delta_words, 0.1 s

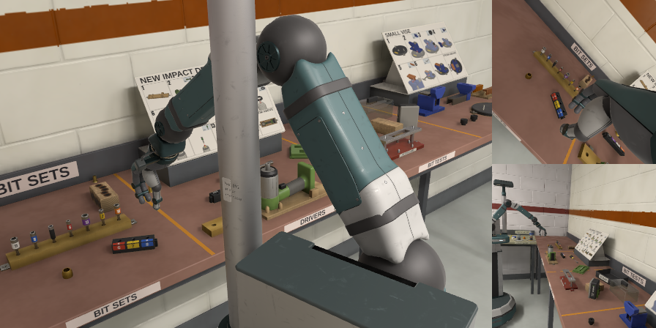R -243 502 968, 0 100 0, -69 0 73, 34, tips 15 22 124, 21 72 126, 4 71 125. Base. Camera 690, -2 40 92, 100 4 0

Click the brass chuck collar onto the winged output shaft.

R left 27 down 8 near 3 ccw 2 open 1t500500500i500499499m500501501 B500500500
